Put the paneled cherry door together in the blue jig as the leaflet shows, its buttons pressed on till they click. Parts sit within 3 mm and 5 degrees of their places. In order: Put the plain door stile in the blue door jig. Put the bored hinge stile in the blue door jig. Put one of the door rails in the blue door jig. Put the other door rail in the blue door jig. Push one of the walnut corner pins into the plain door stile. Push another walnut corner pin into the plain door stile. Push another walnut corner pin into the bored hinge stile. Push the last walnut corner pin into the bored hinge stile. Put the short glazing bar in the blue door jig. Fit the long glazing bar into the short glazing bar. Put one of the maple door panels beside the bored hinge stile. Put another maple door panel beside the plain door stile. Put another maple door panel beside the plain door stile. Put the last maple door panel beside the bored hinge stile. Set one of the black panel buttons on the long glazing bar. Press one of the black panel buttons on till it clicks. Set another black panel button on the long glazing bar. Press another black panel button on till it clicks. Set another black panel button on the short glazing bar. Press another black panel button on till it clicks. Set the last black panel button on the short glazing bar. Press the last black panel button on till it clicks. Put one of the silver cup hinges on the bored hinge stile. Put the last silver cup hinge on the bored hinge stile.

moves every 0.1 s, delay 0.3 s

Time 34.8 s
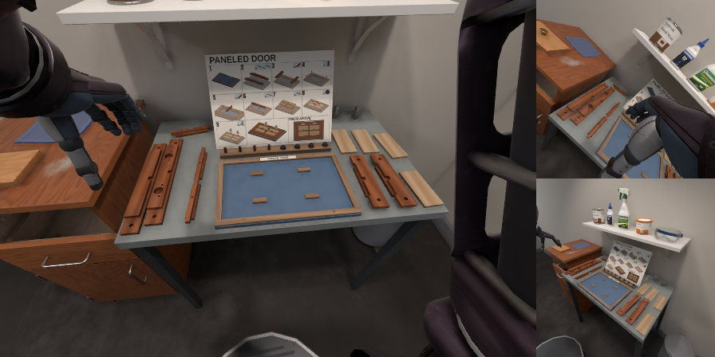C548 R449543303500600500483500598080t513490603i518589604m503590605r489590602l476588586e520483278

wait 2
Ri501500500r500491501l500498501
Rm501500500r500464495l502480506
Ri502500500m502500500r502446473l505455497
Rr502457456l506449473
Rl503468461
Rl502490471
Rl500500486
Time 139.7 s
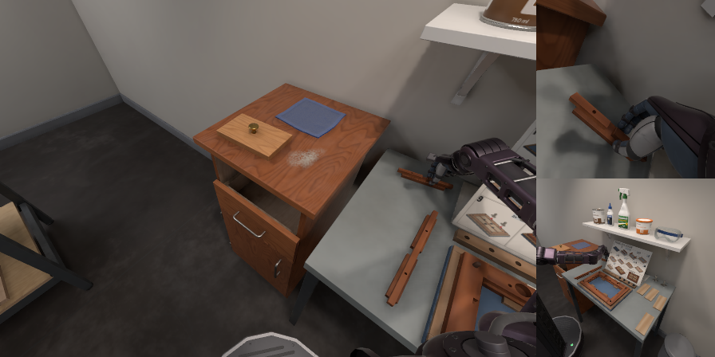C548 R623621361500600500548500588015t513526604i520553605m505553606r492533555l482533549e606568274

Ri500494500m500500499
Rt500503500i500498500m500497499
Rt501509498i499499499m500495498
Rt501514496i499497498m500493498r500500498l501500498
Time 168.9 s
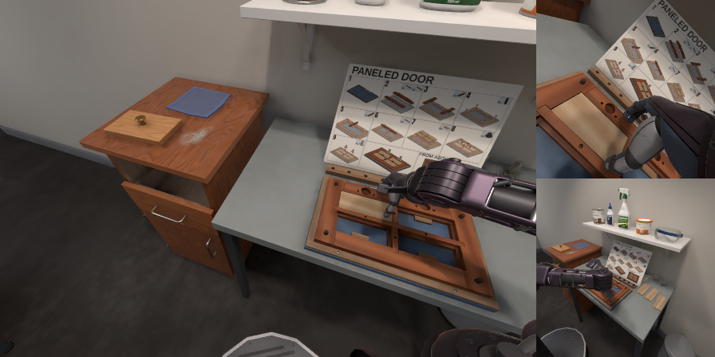C548 R572607332499600499520501598063t512501604i520578605m505578605r492534555l482533549e613548260

R496495502500479500500
R497496502500479500500
R497497502500479500500
R497497502500479500500
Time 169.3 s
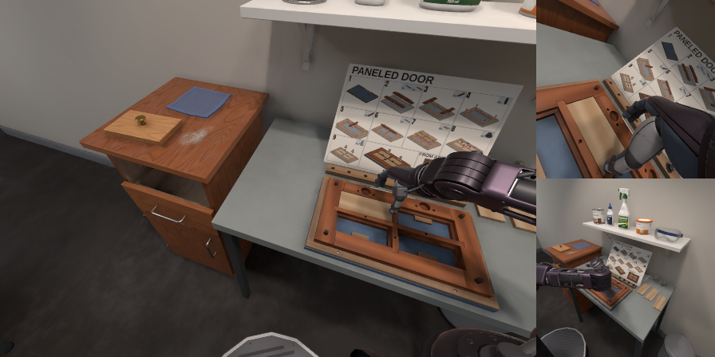C548 R571604332500600500492500600065t512500604i520578605m506578605r492534556l483533550e613545257

R496498502500479499500
R496499501500479499500
R496500501500481500500
R497499501500485500500
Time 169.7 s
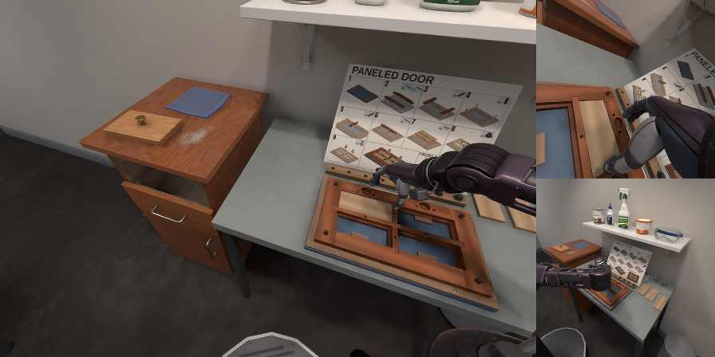C548 R570603333500600499464500593066t512500604i520578605m506578605r492534556l483533550e613545257

R498499501501490500500
hold
R499500500500499500500
hold
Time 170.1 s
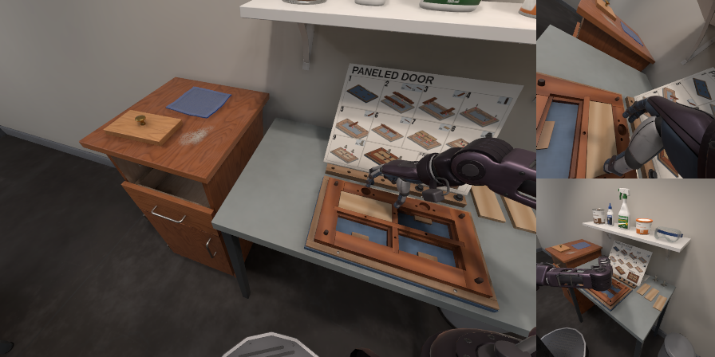C548 R569603334500600500445500583066t512500604i520578605m506578605r492534556l483533550e613546258

hold
R499499500
hold
R499499499
hold
R499500499
hold
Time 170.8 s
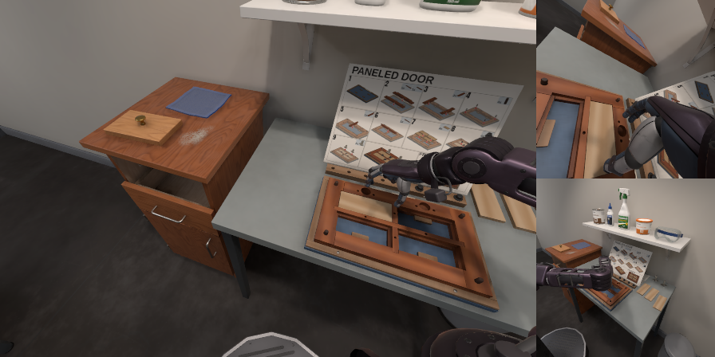C548 R569602334500600500444500583066t512500604i520578605m506578605r492534556l483533550e613546258

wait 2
B501498498
B502491493
R500500500 B504481486
B507470478
B509461470
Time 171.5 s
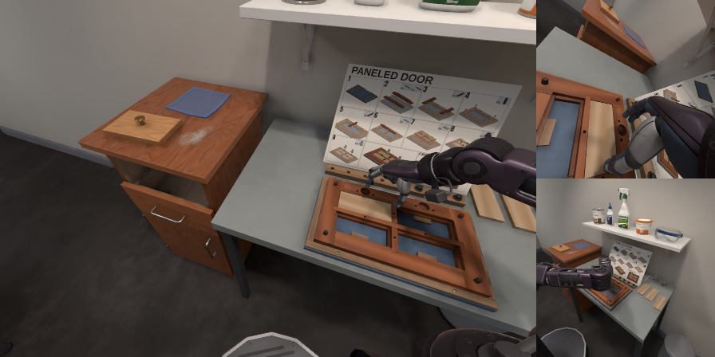C548 R569602334500600500444500583066t512500604i520578605m506578605r492534556l483533550e614545258

B510454465
B511449461
B511445459
B512442456
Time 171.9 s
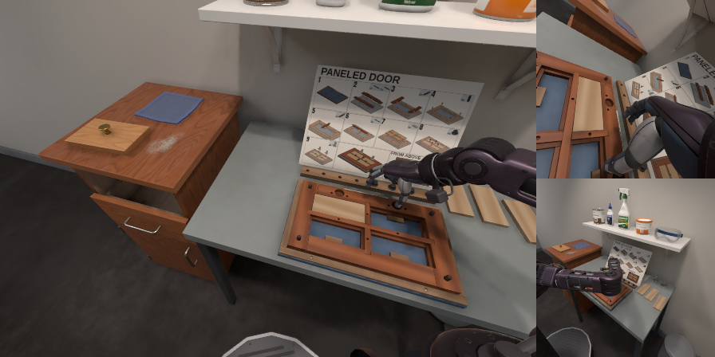C548 R569603333500600500444500583066t512500604i520578605m506578605r492534556l483533550e613545257

B512443457
B512445458
B510450462
B509455465
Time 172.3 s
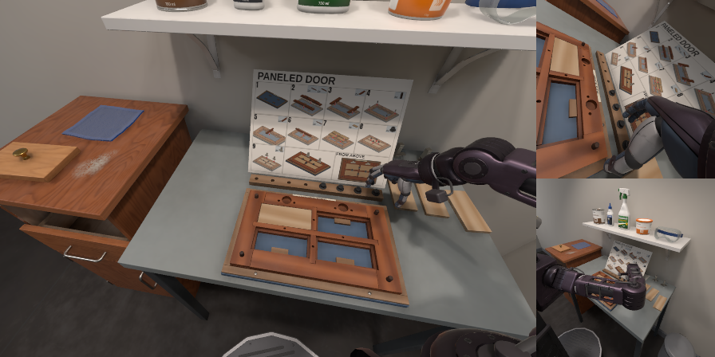C548 R569603334500600500444500583066t512500604i520578605m506578605r492534556l483533550e609545258

B508462471
B507471478
B504482486
B502492494
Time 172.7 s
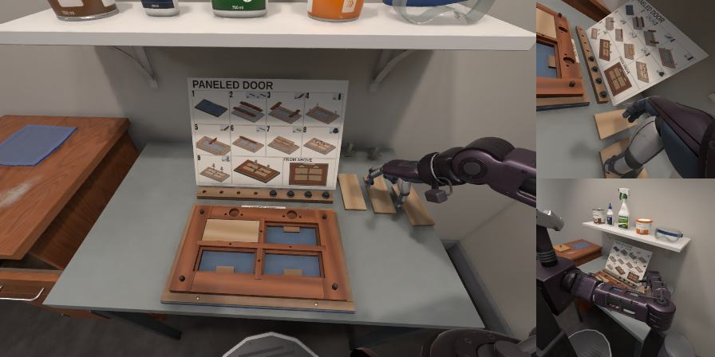C548 R569603333500600500444500583066t512500604i520578605m506578605r492534556l483533550e612545257

hold
hold
hold
hold
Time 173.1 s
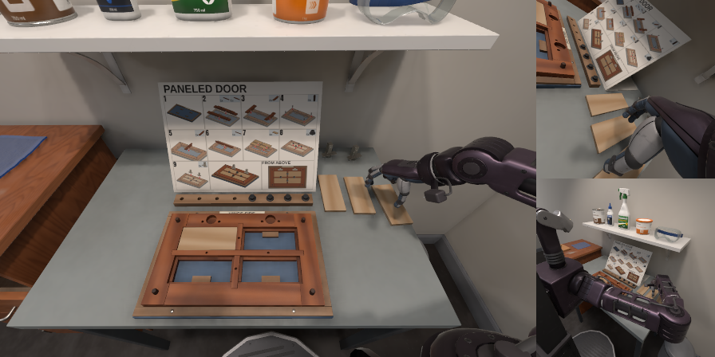C548 R568602333500600500444500583066t512500604i520578605m506578605r492534556l483533550e613545258

hold
hold
hold
R498503501500494500500
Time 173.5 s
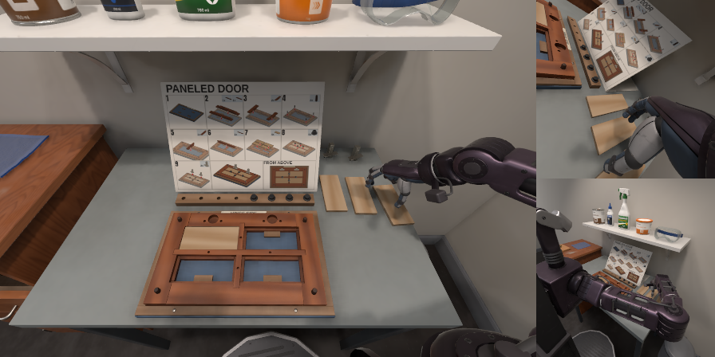C548 R569603334500600500444500583066t512500604i520578605m506578605r492534556l483533550e613545257

R497506503500487500500
R496510505500479500500
R496513506500473500500
R495514506500470500500
R495515506500469500500
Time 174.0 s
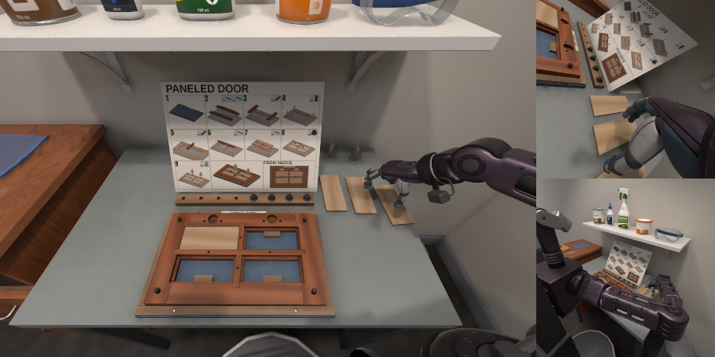C548 R568605335500600500432500573066t512500604i520578605m506578605r492534556l483533550e613548260

R495515507501469500500
R496515507501470500500
R496515506500471499500
R496515505500474499500
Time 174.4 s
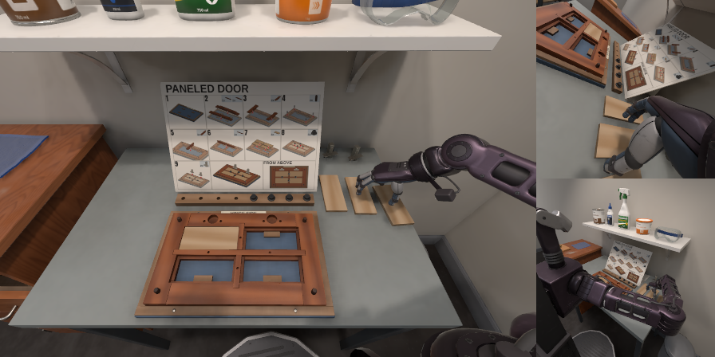C548 R567611337499600500408500540066t512500604i520578605m506578605r492534556l483533550e610557268

R496513504500481499500
R497511502500488500500
R499506500500494500500
hold
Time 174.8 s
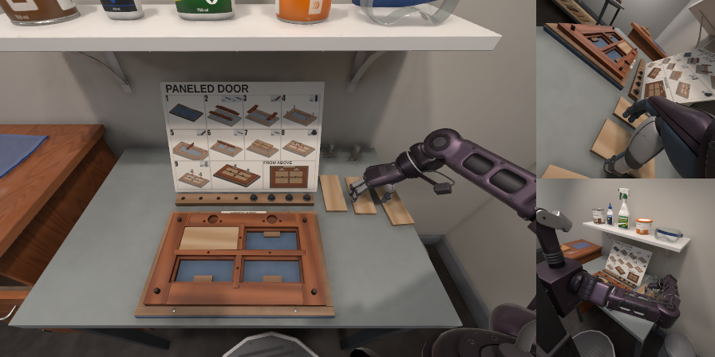C548 R566617339500600500400500507066t512500604i520578605m506578605r492534556l483533550e605565277

hold
hold
R499505499
R499511499
R499513499
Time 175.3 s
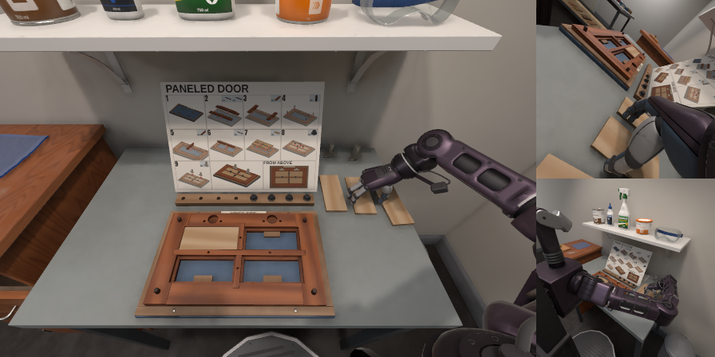C548 R566618339500600499400500501066t512500604i520578605m506578605r492534556l483533550e604566279

R499510499t500505500i500495500m500495500
hold
R499502499t500505500i500495500m500495500
Rt500505500i500495500m500495500
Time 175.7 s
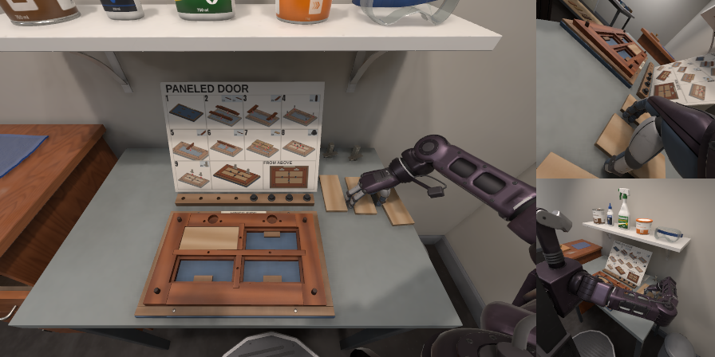C548 R566622339500600499400500502064t512501604i520577605m506577605r492534556l483533550e603568279

Rt501500500i500495500m500495500
Rt501503500i500499500m500499500
Rt501509500i499498500m500498500r500500498l500500499
Rt500514500i499497500m500497500l500500498
Rt500512500r500500497
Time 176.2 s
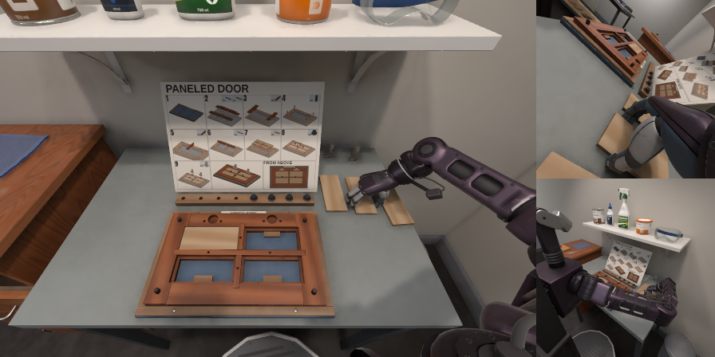C548 R566623339500600500400500502056t512503604i520572605m506572605r492534556l483533550e603568279

Rt500512500i500494500m500494500l500500498
Ri500493500r500500498l500500498
R499498500m500494499r500500498
R499495500r500500498l500500498
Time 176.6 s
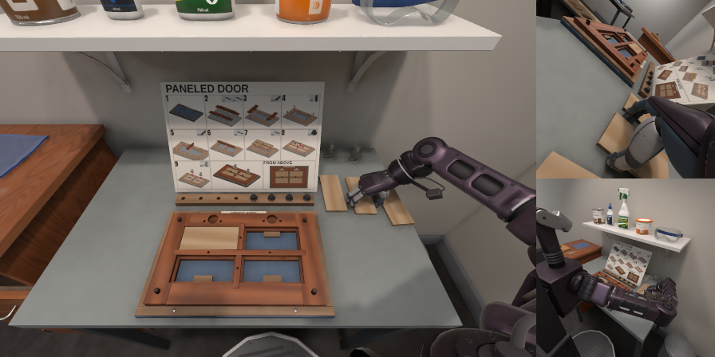C548 R566623339500600500400500502054t513506605i520573605m506573605r492534553l482533547e603568279

R499487500
R498478498500498499500i500494500r500500498l500501498
R491468493500493500500
R483464486500486500500r499500498l500501498e503482501
R472470477500478500500e501483504
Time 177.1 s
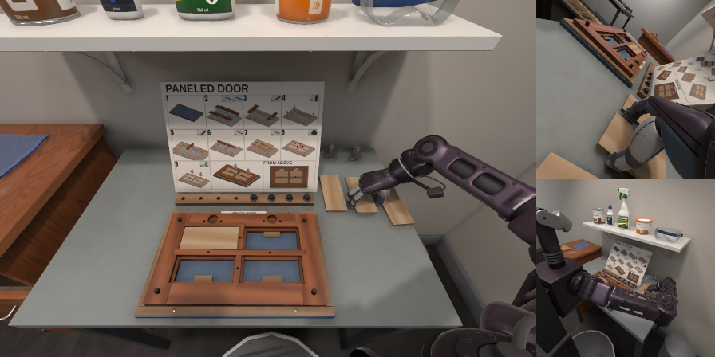C548 R565620339500600499400500501054t512505605i520572605m506572605r492534550l482533545e604566278

R466482471500473500500e498486508
R462492468500469500500r500501499l500501499e495489512
R462497469500469500500e493487515
R461499468500468500500e489487520
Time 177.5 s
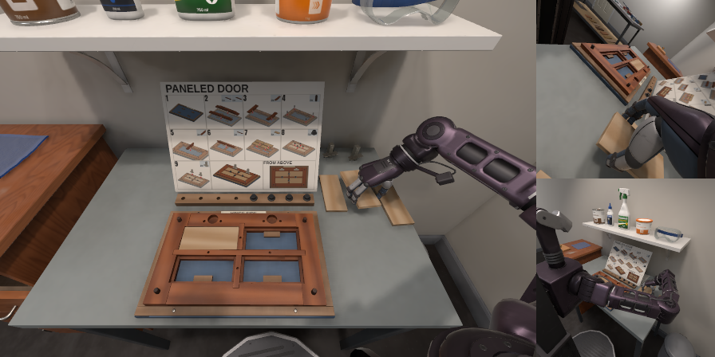C548 R558608333500600500402500480054t512505605i520572605m506572605r491534548l482535543e604561280

R461500468500469500500e487489521
R461500468499469500500e484490524
R461499468499469501500r500501499e479487528
R462499468499469501500e474484531
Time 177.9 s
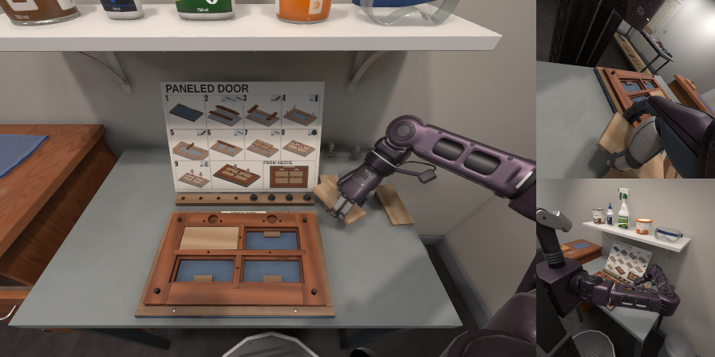C548 R543607321501600501419501441054t512505605i520572605m506572605r492535547l482535543e600556287

R462499468500468500500
R461500468500469500500
R462500469500470500500
R465502470500472501500
